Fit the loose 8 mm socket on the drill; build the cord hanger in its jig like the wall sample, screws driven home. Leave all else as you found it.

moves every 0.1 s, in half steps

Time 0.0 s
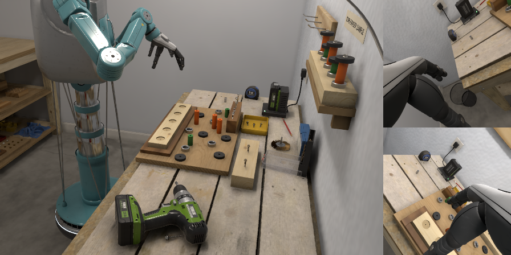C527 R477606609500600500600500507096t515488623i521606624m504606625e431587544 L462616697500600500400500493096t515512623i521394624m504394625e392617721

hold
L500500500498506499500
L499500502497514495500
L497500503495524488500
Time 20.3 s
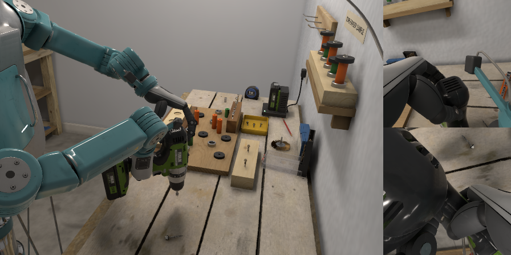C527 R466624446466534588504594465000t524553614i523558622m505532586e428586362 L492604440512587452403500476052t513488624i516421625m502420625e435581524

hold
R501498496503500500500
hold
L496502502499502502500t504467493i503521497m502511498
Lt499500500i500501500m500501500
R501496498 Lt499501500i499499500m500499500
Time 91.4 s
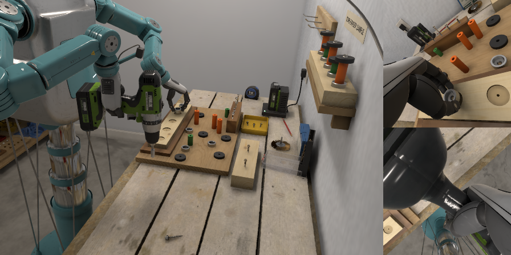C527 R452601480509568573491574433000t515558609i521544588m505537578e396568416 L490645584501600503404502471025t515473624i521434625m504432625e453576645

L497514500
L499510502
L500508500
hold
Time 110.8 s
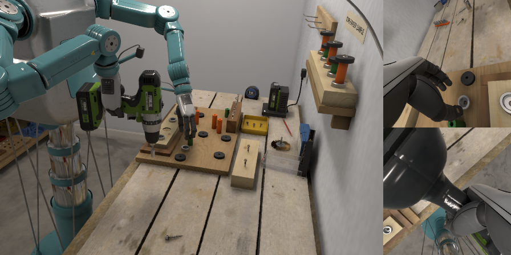C527 R452601480509568573491574433000t515558609i521544588m505537578e396568416 L498641521500600500459500591044t515483624i521424626m504424626e475558606

hold
L499500502
hold
L499508502
L499516502
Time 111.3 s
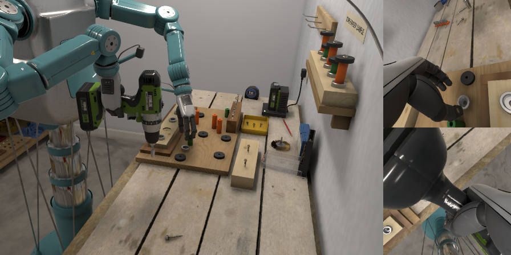C527 R452601480509568573491574433000t515558609i521544588m505537578e396568416 L498643521500600500459500591044t515483624i521424626m504424626e475558606

L500530500
L500540500
L498546499
L500544500
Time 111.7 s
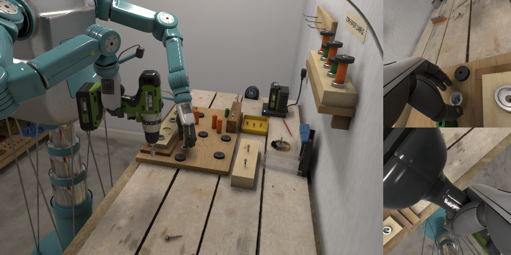C527 R452601480509568573491574433000t515558609i521544588m505537578e396568416 L498650521500600500459500591044t515483624i521424626m504424626e474564603

L499534502
L499522502
hold
hold
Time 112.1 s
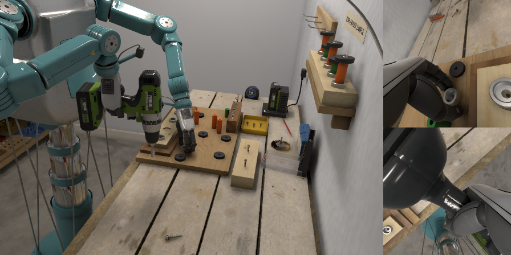C527 R452601480509568573491574433000t515558609i521544588m505537578e396568416 L498655521500600500459500591044t515483624i521424626m504424626e473567602

hold
L499500502t500495500i500506500m500506500
Lt500489500i500512500m500512500
Lt500498500i500503500m500502500
Lt500494499i500504499m500502499
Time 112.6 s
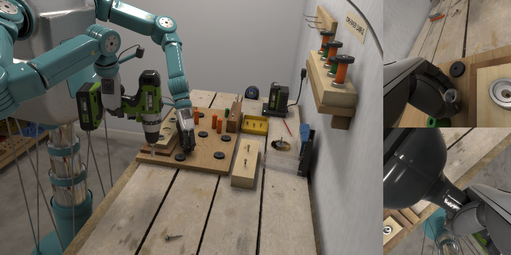C527 R452601480509568573491574433000t515558609i521544588m505537578e396568416 L498655521500600500459500591031t515477624i521431626m504430626e473567602

Lt501489497i499507498m500504498
Lt501483496i499511497m500507498
hold
hold
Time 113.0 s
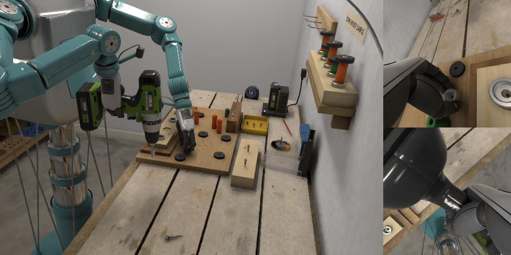C527 R452601480509568573491574433000t515558609i521544588m505537578e396568416 L498655521500600500459500591025t516473624i521434625m503432625e473567602

L499490502500502500500m501505499
L497476503500506500500
L490458515500512500500e512456517
L476444532500520500500e514438537
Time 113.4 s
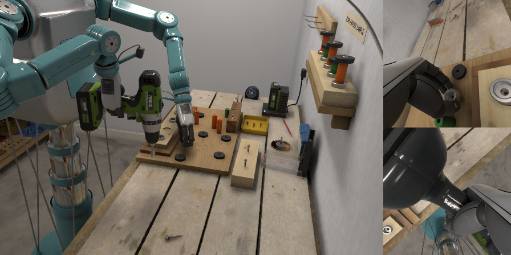C527 R452601480509568573491574433000t515558609i521544588m505537578e396568416 L497651522500600500463500593025t515473624i521434625m504433625e474563604

L460446555500528500500e508436556
L444464578500532500500e499448574
L437480586500530500500e489468582
L439490584502528501500e481488583
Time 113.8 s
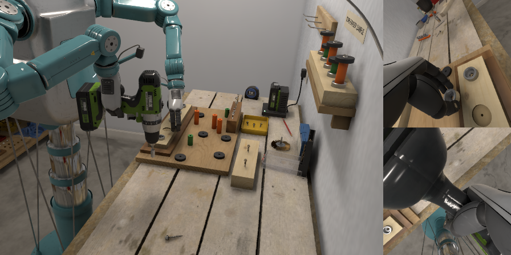C527 R451601480509568573491574433000t515558609i521544588m505537578e396568416 L486642538501600500486500599025t515473624i521434625m504432625e474553618

L450492567500524503500e480494569
L462496549499518502500e483494549
L477498528500512500500e489500530
L488500511e495502512
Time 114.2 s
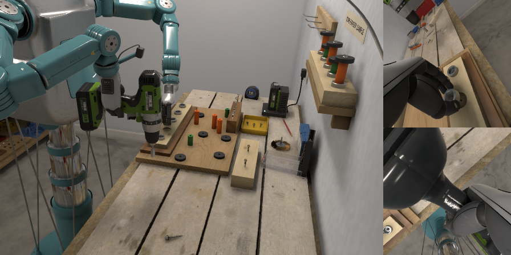C527 R452601480509568573491574433000t515558609i521544588m505537578e396568416 L480641547501600499497501600025t515473624i521434625m504432625e471552629

hold
L499500502
hold
L499500502
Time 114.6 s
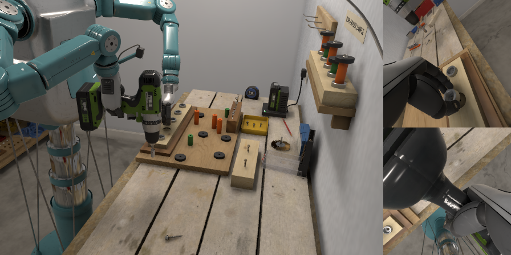C527 R452601480509568573491574433000t515558609i521544588m505537578e396568416 L479641547500600500497500600025t515473624i521434625m504432625e471552630

L497508500499500502500
L496516502
L496520502499500502500
L499518502
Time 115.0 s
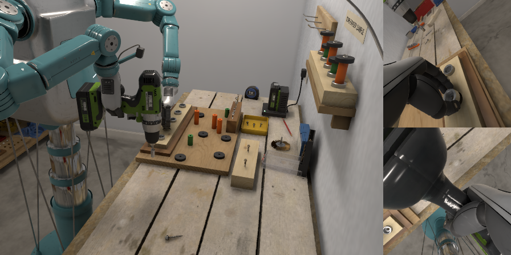C527 R452601480509568573491574433000t515558609i521544588m505537578e396568416 L479645547499600499497501600025t515473624i521434625m504432625e471554629

L500516500
L500514500
L500510500
L499508502e496512502
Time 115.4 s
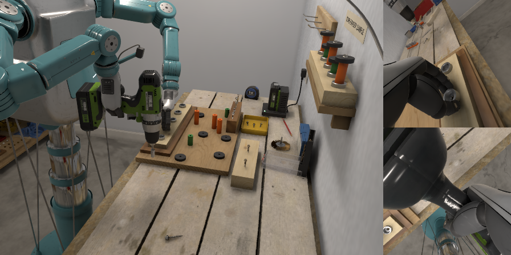C527 R452601480509568573491574433000t515558609i521544588m505537578e396568416 L479647547499600499497501600025t515473624i521434625m504432625e471556628

Le495512506
hold
hold
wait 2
Lt500493499i500504499m500503499
